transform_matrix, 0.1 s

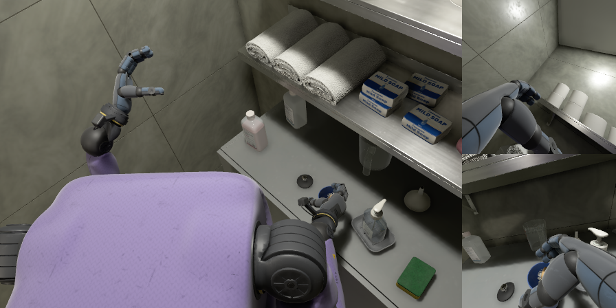R 374 -314 149, 69 36 -63, 46 -89 -1, 66, tips 17 -1 106, 26 81 107, 7 81 107. L 432 56 610, 33 -94 9, -84 -34 -43, 83, tips 17 11 104, 26 -92 107, 7 -92 107. Camera -187 -301 1120, 58 23 -78, 10 -97 -21
right matrix: 0.564 0.461 0.685 0.374 0.288 -0.887 0.360 -0.314 0.774 -0.005 -0.633 0.149; gripper: 0.066; thumb: 0.017 -0.001 0.106; index: 0.026 0.081 0.107; middle: 0.007 0.081 0.107
left matrix: -0.434 -0.838 0.332 0.432 -0.063 -0.339 -0.939 0.056 0.899 -0.428 0.094 0.610; gripper: 0.083; thumb: 0.017 0.011 0.104; index: 0.026 -0.092 0.107; middle: 0.007 -0.092 0.107

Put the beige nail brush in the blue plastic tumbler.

right matrix: 0.563 0.461 0.686 0.351 0.288 -0.887 0.360 -0.281 0.775 -0.006 -0.633 0.170; index: 0.026 0.082 0.107; middle: 0.007 0.082 0.107
left matrix: -0.434 -0.838 0.332 0.432 -0.062 -0.339 -0.939 0.057 0.899 -0.428 0.095 0.610
